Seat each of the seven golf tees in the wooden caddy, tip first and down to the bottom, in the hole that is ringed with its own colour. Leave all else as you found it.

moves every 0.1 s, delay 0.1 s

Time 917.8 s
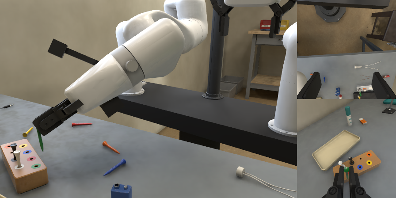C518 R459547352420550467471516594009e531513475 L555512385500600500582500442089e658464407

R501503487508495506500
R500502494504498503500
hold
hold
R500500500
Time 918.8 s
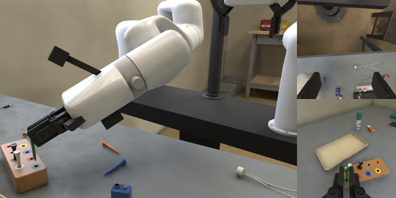C518 R459548346418545465462503592009e526516472 L555512385500600500582500442089e658464407

R500511499
R500512500
R500511500
R501510500
R500508500
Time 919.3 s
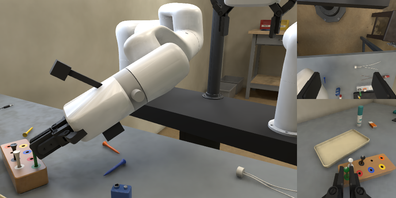C518 R459554346418545464462504592009e526519472 L555512385500600500582500442089e658464407

R500506500500500500510
R500503500500500500507
R500502500
hold
hold
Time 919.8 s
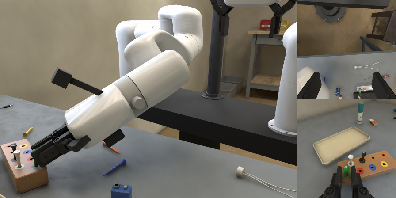C518 R460557346418545464462504592017e526520472 L555512385500600500582500442089e658464407

hold
hold
R506492503
R512486506499501498500
R519484512495503489500
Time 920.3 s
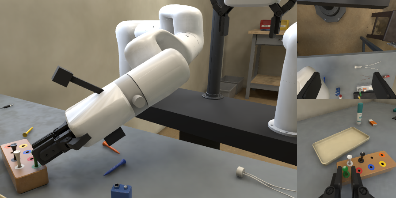C518 R461555347418545464462504592017e527520472 L555512385500600500582500442089e658464407

R517491519492506478510
R514495521490509471500e512463514
R515498519489510468500
R514502519491512467500
R512501519492514467500
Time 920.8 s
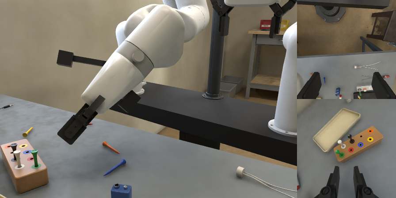C518 R470552356439570464483532593027e533504479 L555512385500600500582500442089e658464407

R512502519494515467500
R512504520495515466500
R509503519496516467500
R509505519499517467500
R510506518501517467500e478476501
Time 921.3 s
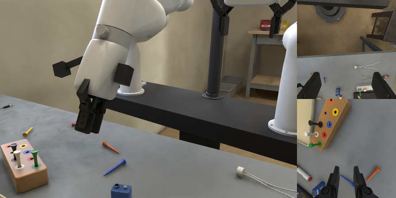C518 R476553366478592467530539587027e527484483 L555512385500600500582500442089e658464407

R507505517502518468500
R506509518505517469500
R507509516505515472500
R504510513505511480500
R504511510504507487500
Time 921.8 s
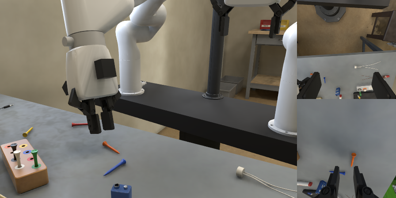C518 R480557374520594472568507573027e516473483 L555512385500600500582500442089e658464407

R502507505502503494500
R499503502
hold
hold
R500506500500500500500
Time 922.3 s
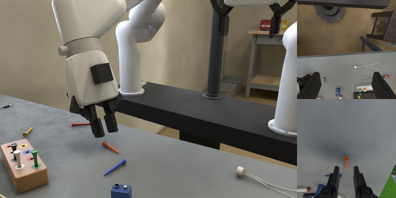C518 R481560376526593473571500570027e513472482 L555512385500600500582500442089e658464407

R500512500
R500515501
R500511500
R499507500
R499505500
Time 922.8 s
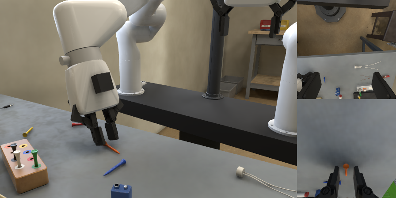C518 R481565376526593473571500570027e513474481 L555512385500600500582500442089e658464407

hold
hold
R501500500500500500473
hold
hold
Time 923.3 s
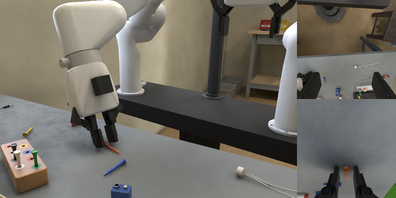C518 R481566376526593473571500570022e513475481 L555512385500600500582500442089e658464407

hold
hold
hold
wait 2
R495492498500498504500
R488485496500495510500
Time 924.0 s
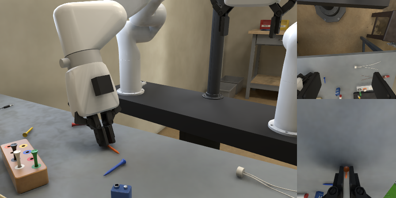C518 R481566376526593473571500570009e513475481 L555512385500600500582500442089e658464407

R481479492500491520500e514507502
R476481491501487529500
R475482489503484535500
R471482489504483537500
R470484489507483537500
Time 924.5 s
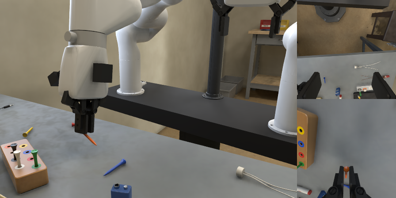C518 R469556372488597477549526583009e520479481 L555512385500600500582500442089e658464407

R469485488509484537500
R467486488511485536500e514538490
R467489489513486536500
R469489490514487535500
R470492490515489534500
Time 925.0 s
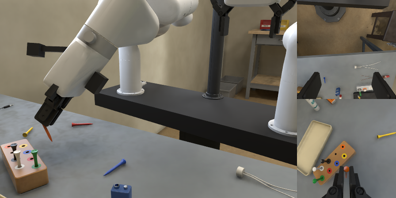C518 R453549366437576484505525597009e527495477 L555512385500600500582500442089e658464407

R472494492514492529500
R475497492513494524500
R481499494509496517500
R487503496505498510500
R494502498502499505500
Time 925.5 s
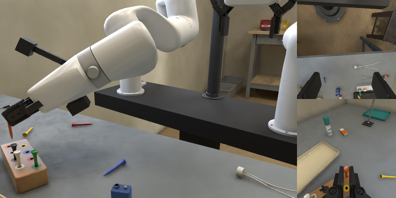C518 R440547363412547488488501599009e525511472 L555512385500600500582500442089e658464407

hold
hold
hold
R499504501501500500500
R498509501502499500500
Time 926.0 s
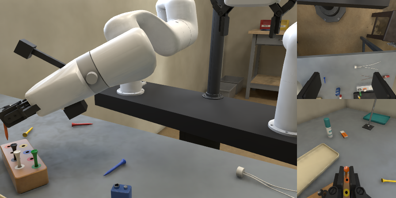C518 R440547362411545488487500599009e525514471 L555512385500600500582500442089e658464407

R498512501502499500500
R499511501
R500511500
R500512500
R500511500
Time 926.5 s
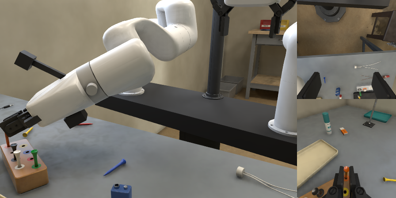C518 R439553363411545489486498599009e525515471 L555512385500600500582500442089e658464407

R500509500
R500508500
R500506500500500500510
R500503500500500500507
hold
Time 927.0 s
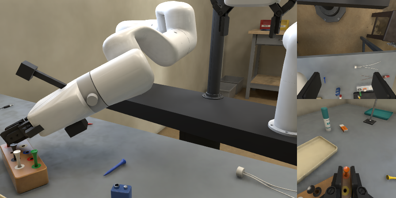C518 R439557363411545488486498599019e524517471 L555512385500600500582500442089e658464407

R500501500
hold
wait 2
R507492501
R514485505501500498510
R519482514502500488500
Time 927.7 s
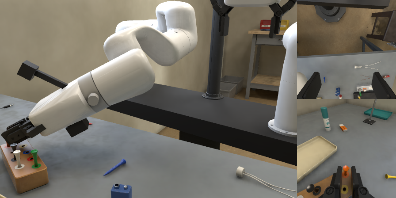C518 R441555363411545489486498599017e525517471 L555512385500600500582500442089e658464407

R515489525505500477500e509454514
R511495531507500470500
R513502530508499467500
R511502531507499466500
R510503533507499465500
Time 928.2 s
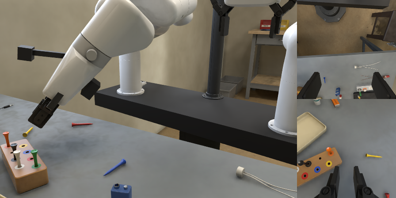C518 R449552376439579494483495598027e527495477 L555512385500600500582500442089e658464407

R510505533507499465500
R509506533507499464500
R507506532507499465500
R507507530506498465500
R507509528505498467500e461489495
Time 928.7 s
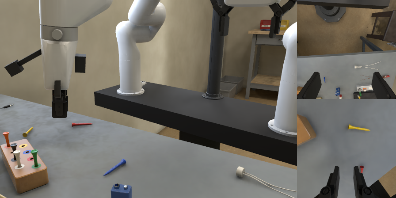C518 R453555392496600503478496597027e509472481 L555512385500600500582500442089e658464407

R505509526505499470500
R505511521504499477500
R503510515502500485500
R502507508501500492500
hold
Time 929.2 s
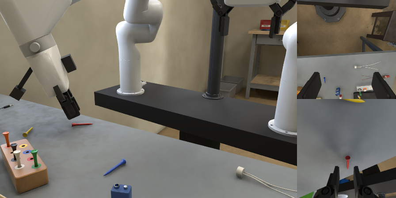C518 R456559403535593509475500597027e495469479 L555512385500600500582500442089e658464407

hold
R500500500
R500501500
R500507500
R500513500
R500515501
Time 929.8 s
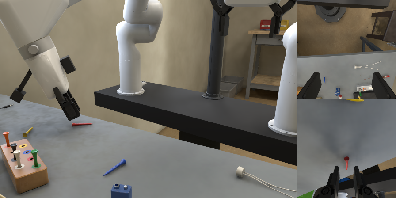C518 R456561403536593509475500597027e494469479 L555512385500600500582500442089e658464407

R499511500
R499507500
R500505500
hold
hold
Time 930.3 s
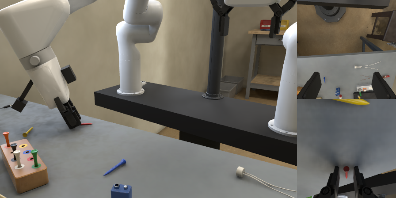C518 R456566403536593510475500597027e494471477 L555512385500600500582500442089e658464407

R500500500500500500490
R500500500500500500490
R500500500500500500475
hold
hold
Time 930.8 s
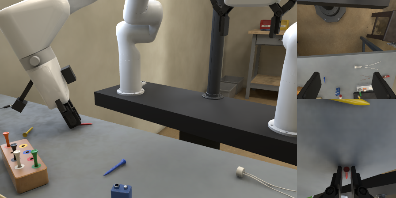C518 R456566403536593510475500597012e494471477 L555512385500600500582500442089e658464407

hold
hold
hold
R500493494497499503500
R500485486492497506500
R501479476485493513500e519487516
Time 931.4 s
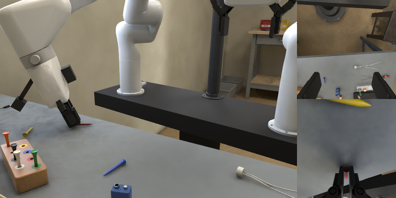C518 R456564402534594507474502596010e494471477 L555512385500600500582500442089e658464407

R500481471480491519500e527486521
R502481466477489524500
R499482463475488527500
R499485462477488528500
R499485461477489530500
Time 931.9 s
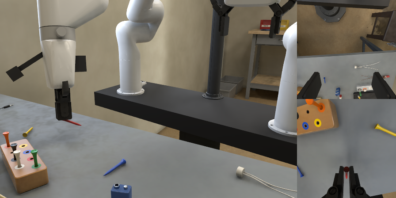C518 R456555385500597475452522585010e506464487 L555512385500600500582500442089e658464407

R499486460478489531500
R499488460479490532500e528524492
R498490461481491532500
R500492463482492532500
R497494467485494529500
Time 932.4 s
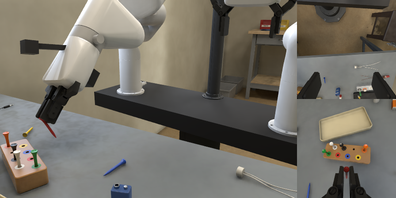C518 R455547365461570441426515566010e518472486 L555512385500600500582500442089e658464407

R498498472488496524500
R499500478491497516500
R499503485495498510500
R498502492497499505500
hold
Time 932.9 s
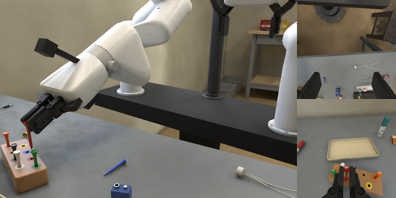C518 R454547354446546429420500560010e525490478 L555512385500600500582500442089e658464407

hold
hold
hold
R499505500500501500500
R499509500
R501512500
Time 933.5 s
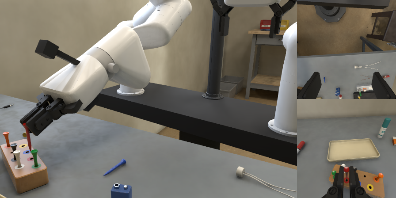C518 R454547353446545429420500560010e525492477 L555512385500600500582500442089e658464407

R500510500
R500511500
R499512500
R500511500
R500511500
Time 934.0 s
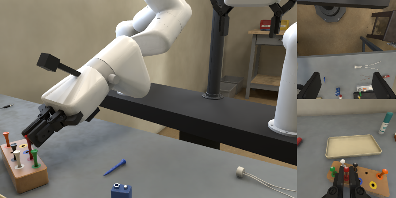C518 R454553353446545429420500561010e524495475 L555512385500600500582500442089e658464407

R500507500
R501506500500500500510
R500503500500500500507
hold
hold
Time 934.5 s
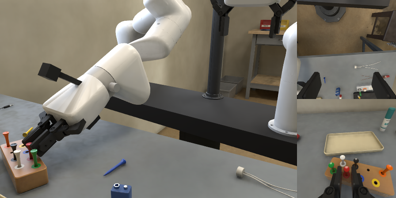C518 R454557353446545429421500561020e524497474 L555512385500600500582500442089e658464407

hold
hold
hold
R505492505
R510486511502499502500
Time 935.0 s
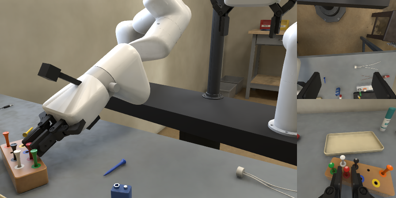C518 R454557353446545429421500561017e524497474 L555512385500600500582500442089e658464407

R515485511510493508500
R515493509520487516510
R514494506525483520500
R517498505527480521500
R512499505527479520500
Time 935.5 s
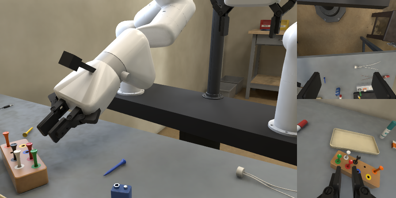C518 R461552358448551431415472544026e529490481 L555512385500600500582500442089e658464407

R511500504527478520500
R512499502526477519500
R513501502526476518500
R513499501525475517500e487482503
R514501501525474517500
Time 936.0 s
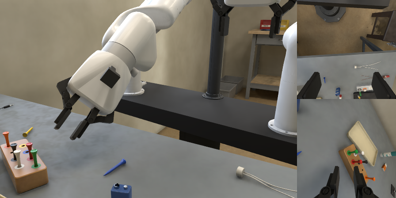C518 R467552359453564439426434487027e525480484 L555512385500600500582500442089e658464407

R516501501524473516500
R513500500523473515500
R514502500523471514500
R516503499522470514500
R514503499521470513500
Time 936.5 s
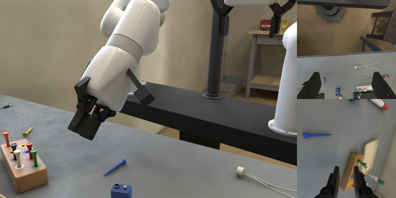C518 R475553360460576449468436430027e517473485 L555512385500600500582500442089e658464407

R514503499521469513500
R514503498521469512500e483497494
R516504498520468511500e484499493
R516506498520467510500e484501492
R514506498518467509500e485503491
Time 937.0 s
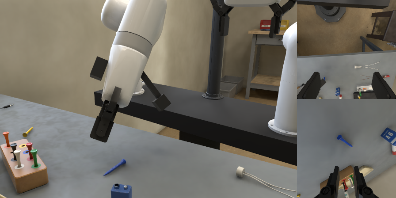C518 R483555359468586460533470410027e506470481 L555512385500600500582500442089e658464407

R516507498517467507500e487505491
R516510499516469506500
R512510499512476505500
R510509500507484503500
R506506500504492501500
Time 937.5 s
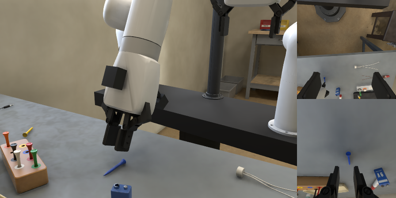C518 R490558358476592469574497433027e501472478 L555512385500600500582500442089e658464407

hold
hold
hold
hold
hold
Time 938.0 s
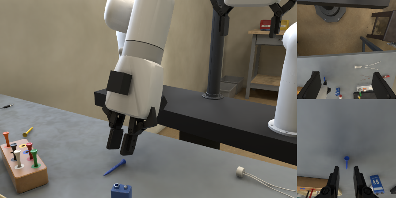C518 R491560358477593471579500438027e501473477 L555512385500600500582500442089e658464407

R501507500
R501513500
R501516501
R499511500
R499507500
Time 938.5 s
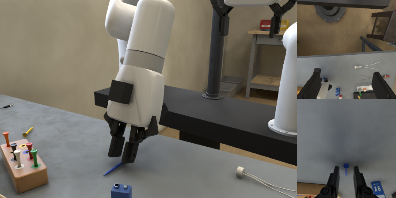C518 R492564358477593471579500438027e501475476 L555512385500600500582500442089e658464407

R500506500
hold
hold
hold
R499500500500500500473
hold
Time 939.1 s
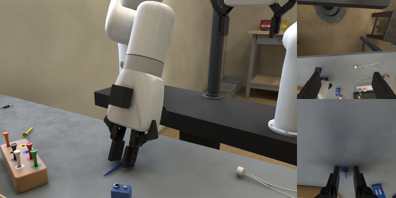C518 R492566358477593471579500438027e501476475 L555512385500600500582500442089e658464407

hold
hold
hold
hold
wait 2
R496494500497505499500
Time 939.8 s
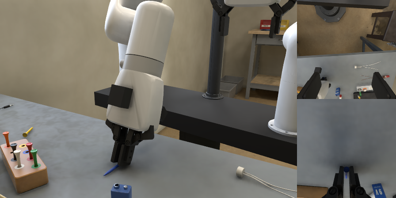C518 R492566358477593471579500438010e501476475 L555512385500600500582500442089e658464407

R491488501494510497500
R485483501490518494500
R482486502487525492500
R481488502484530490500
R481488502482531489500e511492511
